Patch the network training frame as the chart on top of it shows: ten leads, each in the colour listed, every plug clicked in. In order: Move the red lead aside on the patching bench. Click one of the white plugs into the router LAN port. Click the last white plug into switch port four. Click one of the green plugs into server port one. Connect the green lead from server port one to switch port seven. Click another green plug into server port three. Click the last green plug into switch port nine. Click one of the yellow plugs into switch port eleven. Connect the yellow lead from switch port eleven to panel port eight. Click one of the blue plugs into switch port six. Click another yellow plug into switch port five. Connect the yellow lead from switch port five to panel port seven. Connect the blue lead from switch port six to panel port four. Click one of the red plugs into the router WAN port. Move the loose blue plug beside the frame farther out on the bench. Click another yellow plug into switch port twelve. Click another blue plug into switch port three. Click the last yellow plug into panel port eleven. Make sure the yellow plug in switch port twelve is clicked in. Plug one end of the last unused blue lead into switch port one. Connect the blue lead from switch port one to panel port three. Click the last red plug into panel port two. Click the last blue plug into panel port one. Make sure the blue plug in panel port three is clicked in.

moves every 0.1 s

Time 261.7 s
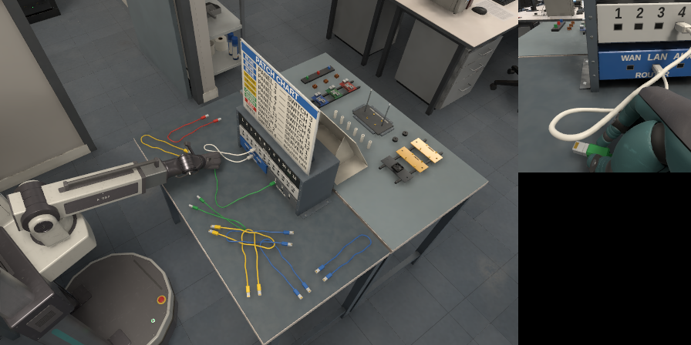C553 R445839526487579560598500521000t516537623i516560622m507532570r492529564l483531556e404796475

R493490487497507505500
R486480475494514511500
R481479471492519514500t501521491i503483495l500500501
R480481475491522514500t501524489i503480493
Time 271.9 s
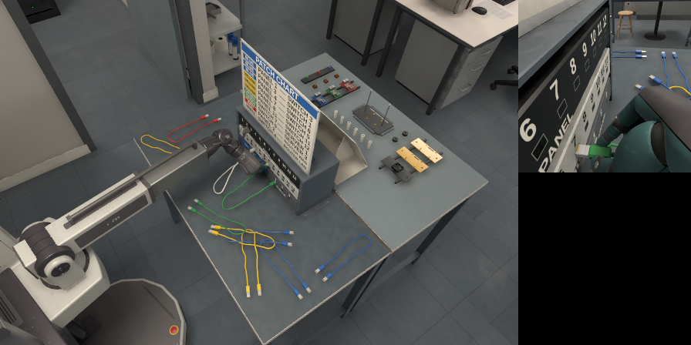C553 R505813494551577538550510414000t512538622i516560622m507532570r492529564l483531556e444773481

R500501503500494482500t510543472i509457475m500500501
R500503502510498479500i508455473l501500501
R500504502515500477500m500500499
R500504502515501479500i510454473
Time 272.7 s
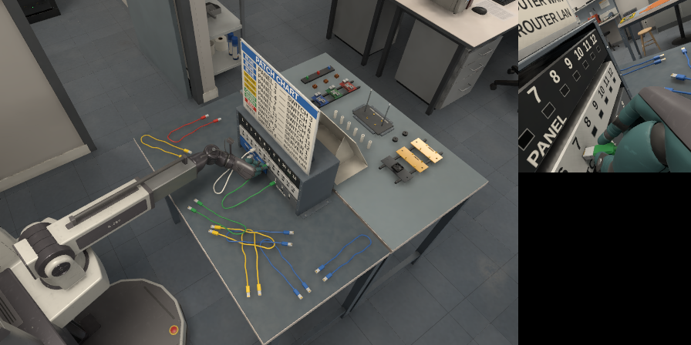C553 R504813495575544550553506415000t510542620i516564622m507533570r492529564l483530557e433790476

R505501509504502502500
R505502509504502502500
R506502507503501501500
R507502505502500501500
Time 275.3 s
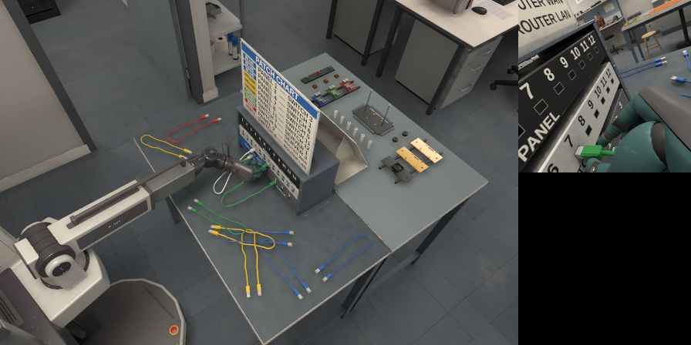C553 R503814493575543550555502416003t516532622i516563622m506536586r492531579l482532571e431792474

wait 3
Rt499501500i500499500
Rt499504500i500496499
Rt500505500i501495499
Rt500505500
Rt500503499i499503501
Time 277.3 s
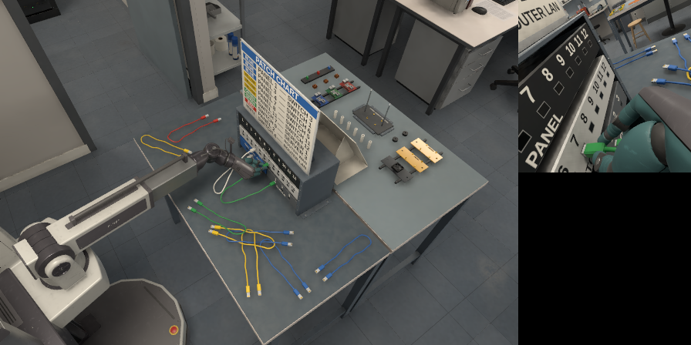C553 R504814496576543549549513414000t513541620i516563622m507534578r492528567l483531558e433789477

R508502503
R509502502501499501500m500499496r500500497
R508501504m500499496r500500497
R507500506
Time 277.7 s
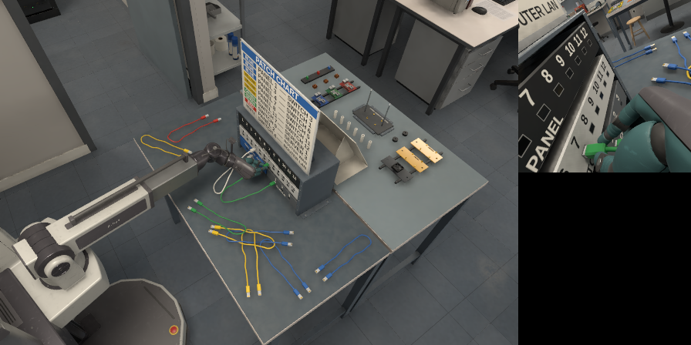C553 R504814495575544550549514414000t511542620i516563622m506534574r492528565l483531557e434788477

R505501508m501499496
R504503509
hold
R507503504
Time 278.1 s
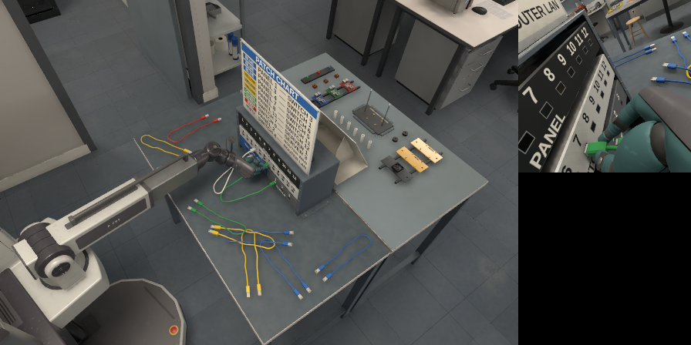C553 R504814496575544549548514414000t511544620i515565623m507533570r492528564l483531556e434788478

hold
hold
R505503500495496496500
R503504497491493493500
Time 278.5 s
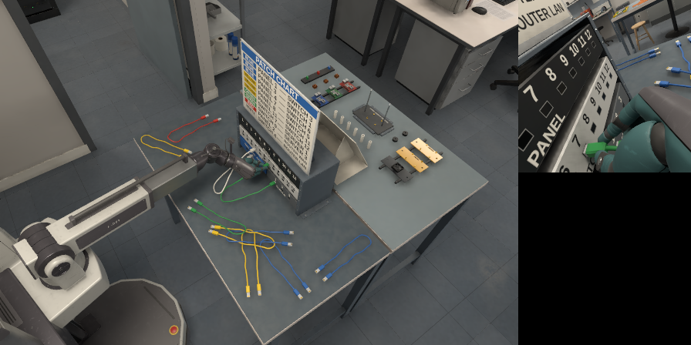C553 R504814496575543550551510414000t511543620i516565623m507533570r492528564l483531556e434789477

R501503496493495495500
R499502496
hold
hold
hold
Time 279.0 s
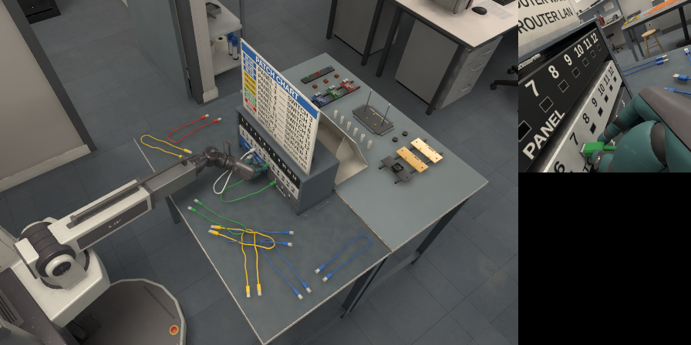C553 R504814495575543551555503416000t514542620i516564623m507533570r492528564l483531556e432792475

R500500497t507534477i508457479m499500501r500501500l500500502
Rt504517491i504474491m499502505r499501505l500501504
R499500497t501494500i500495499m499500511r499503507l500501511
R498499497t501487501i499504500m500503514r499502510l500500508
R497498497t501487501i499506501r500502506
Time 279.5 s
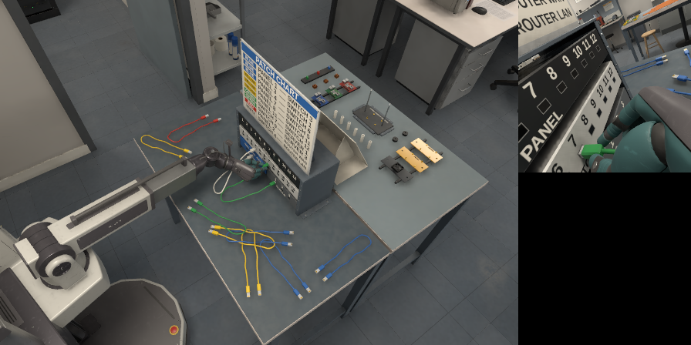C553 R504814494575543550555503416000t515535621i516563622m507534581r491531573l483531564e432791474

R495496496t500489501i499507501m500503506r500501503l500500502
R489490491499498501500t500496500i500502500r500500502l500501502
R481486486498494501500t500501500l500501502
R476495481494482504500t500502500i500499500r500500502l500501504
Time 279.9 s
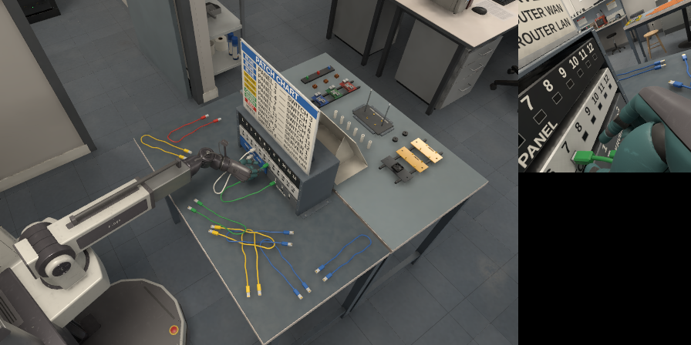C553 R498810490572544553558502419011t515526622i515568623m507537586r491531577l482532567e427787469

R474507478491471507500
R474511479490468507500
R476511482489470507500
R478511484490471506500
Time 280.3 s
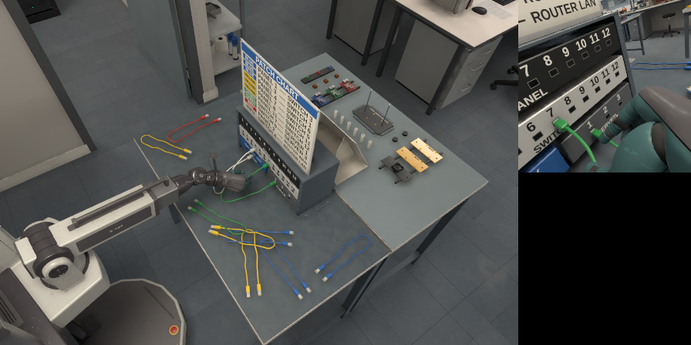C553 R486814482540560569587499451010t515528622i515568623m507537586r492532578l482532570e421784444

R479511485492473504500
R480510485492474502500
R480511486493473501500
R478513486494472501500
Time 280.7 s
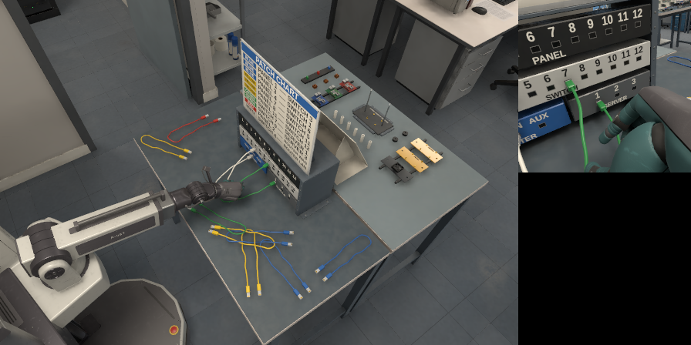C553 R475819475510569571599498488010t515528622i515568623m507537586r492532578l482532570e421784428

R477513485495471500500
R474513483496467499500
R470514480496463499500
R466515478495461499500
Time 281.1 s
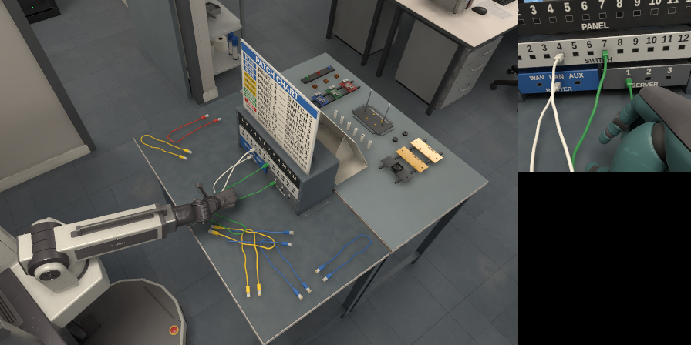C553 R462826467479575563594497535010t515528622i515568623m507537586r492532578l482532570e425787414

R465515477494461499500
R468514479494465499500
R472512483495471499500
R483508491497482500500
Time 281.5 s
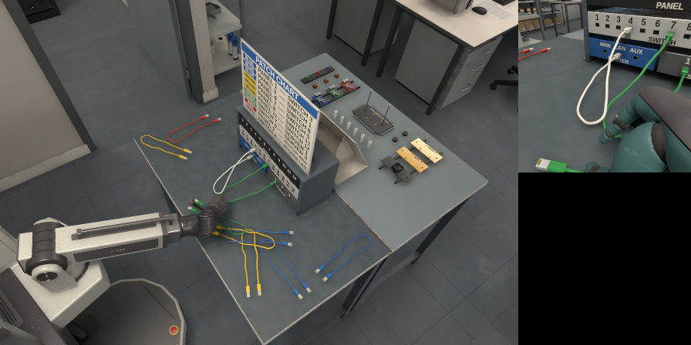C553 R447832457456581539565499576010t515528622i515568623m507537586r492532578l482532570e430789408

R495503497
hold
hold
hold
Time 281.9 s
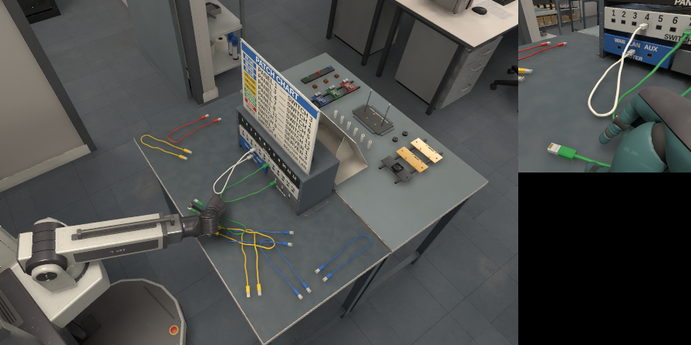C553 R446832456453581536561500579010t515528622i515568623m507537586r492532578l482532570e431789407

hold
R500501501
hold
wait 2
R494506509
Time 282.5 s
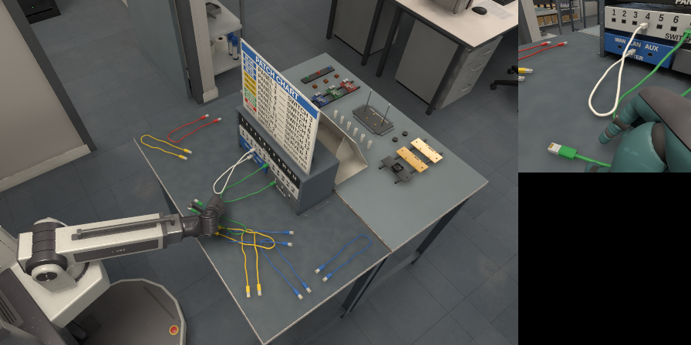C553 R445833456453581536561500579010t515528622i515568623m507537586r492532578l482532570e431789408

R487512516
R485514518
R485513517
R488517514500501500500
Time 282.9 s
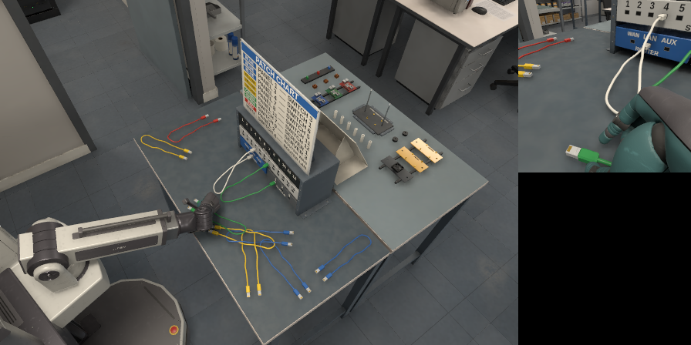C553 R438839464453581536561500579010t515528622i515568623m507537586r492532578l482532570e425794413

R492520510
R496515506
R499507502
R501503500
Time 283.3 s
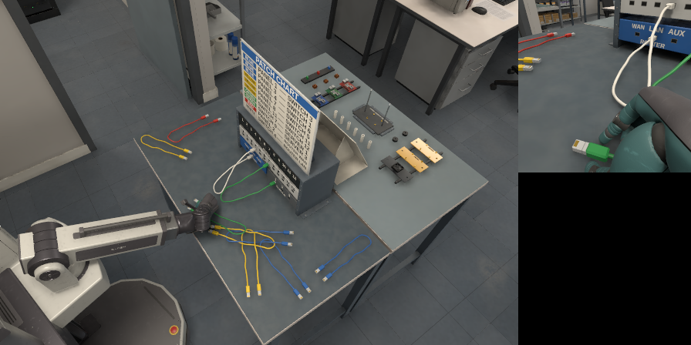C553 R437844466453581536561500579009t516528622i515568623m507537586r492532578l482532570e423799415

hold
hold
R500502501i500497500
Rt499504500i501494499
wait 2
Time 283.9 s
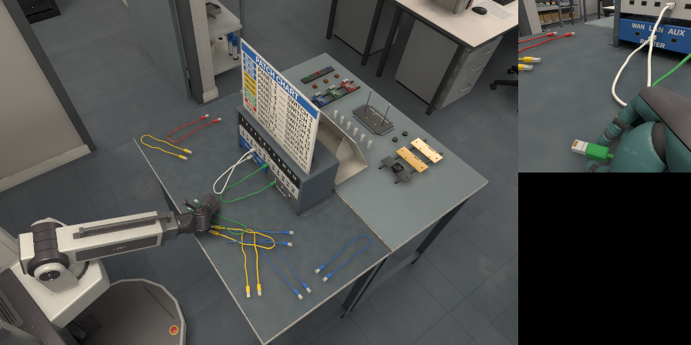C553 R437844466453581536561500579006t516529622i516563622m507537586r492532578l482532570e423799415

Rt499504500i500501500
Rt499505500i500503501
hold
Rt499506499i500501500
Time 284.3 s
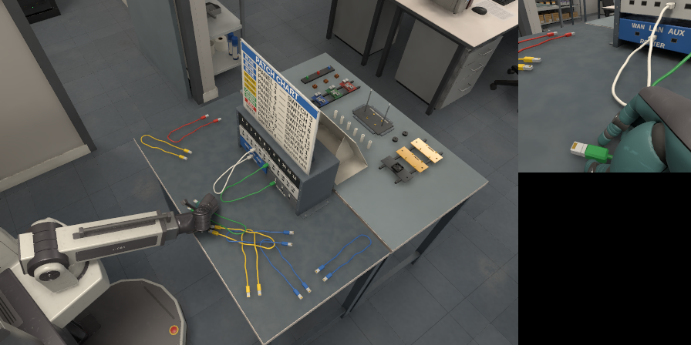C553 R437844466453581536561500579006t517530623i516565623m507537586r492532578l482532570e423799415

Rt499507499i500497499
Ri500498499
Rt498507499i499501500
Ri499504501
Rt498506499
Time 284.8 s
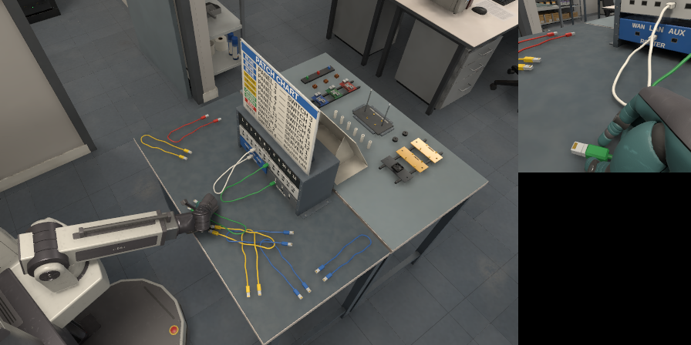C553 R436844466453581536561501579004t517532623i515565622m507537586r492532578l482532570e423799415

Rt498507499i500500501
Rt498507499i501496500
Rt498507499i501495499
Rt498508499i501495499
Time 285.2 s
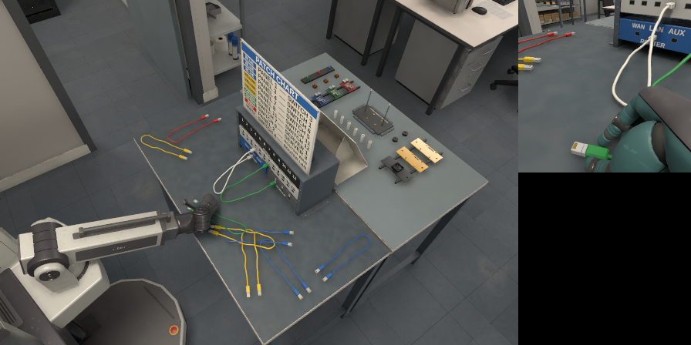C553 R436844466453581536561501579001t517533623i516563622m507537586r492532578l482532570e423799415

hold
Rt497509498i499503500
Rt499515494i500497499m500499499r500499498
Rt500526488i502484496m500498496r500499496l501499497
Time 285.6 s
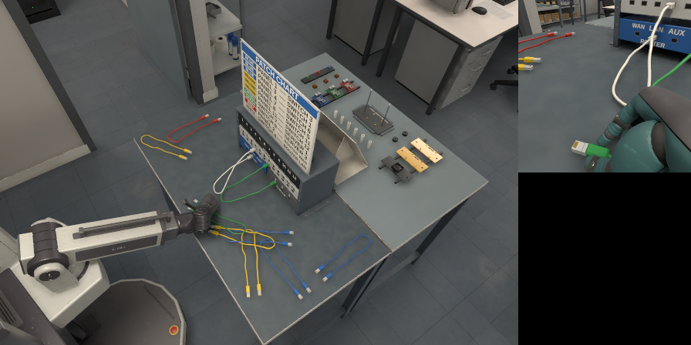C553 R436844466453581536561501579000t518536623i516563622m507536586r492532578l482532570e423799415

Rt502532482i505473490l501499496
Rt501528484i505472489m500498496r500499496
R501503501t501530485i505470488m500498496r500499496l501499496
Rm500498496r500499496l501500496
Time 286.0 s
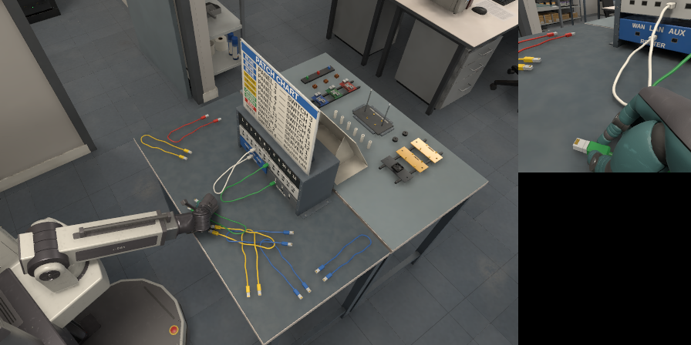C553 R436844466453581536561500579000t518539622i516562622m507534582r492530574l483531565e423799415

R501498500m500499496r500499496l501500496
R501492501i504470488m500499496r500499496l501500496
R501483501t501526487i503473490m500499496r500499496l501500496
R501477500t501517492i502481494m500499496r500499496
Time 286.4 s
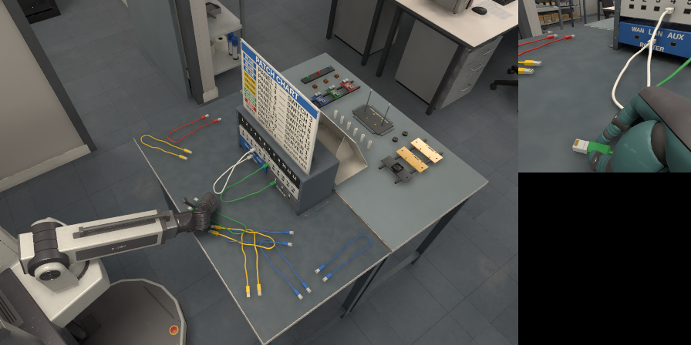C553 R437841466453581536561500579000t517540622i517563622m506533578r492529569l484531560e423796415

R501479500t500513495i501486496m501499496r500499496l500500498
R501484500m501499496r500500496l500500498
R500492500m500499496
Rt501514494r500500497
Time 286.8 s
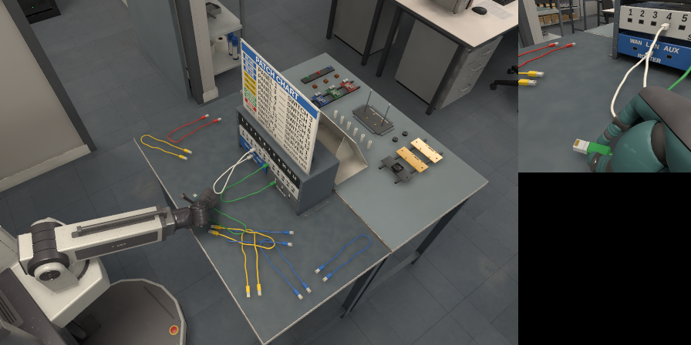C553 R437834466454581536561500579000t517539623i516562622m507532574r492528566l484531557e423790415

R501500501m500500497r500500497
hold
hold
hold
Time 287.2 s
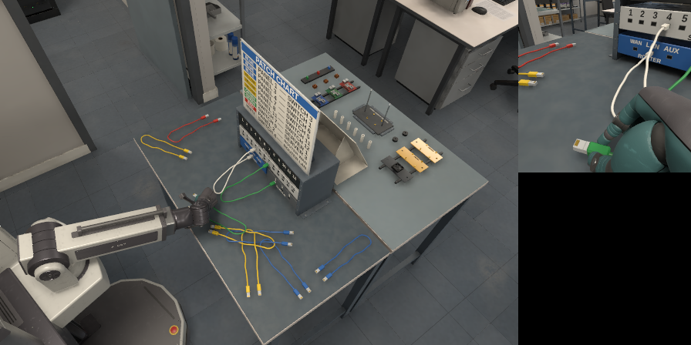C553 R437833466453581536561500579000t517539623i516562622m507532571r492528564l484531556e423790415

R510493500495506504500
R519486499490512507500
R521483498488517508500t502516494i502485496
R521481497487522507500t502519492i503482495l500500501
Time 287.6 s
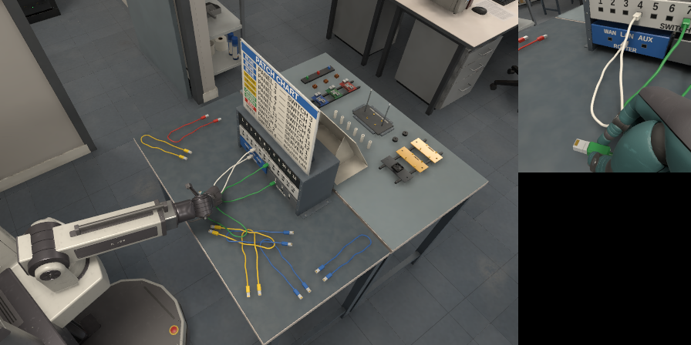C553 R444827465452581534575517564000t517539622i516563622m507532571r492528564l483531556e426783418

R519481496487524504500t503522490i504478493
R516481495487524503500t503524488i505475491
R515482495487525503500t503527486i504472489
R516482495487525503500t504530484i506470488
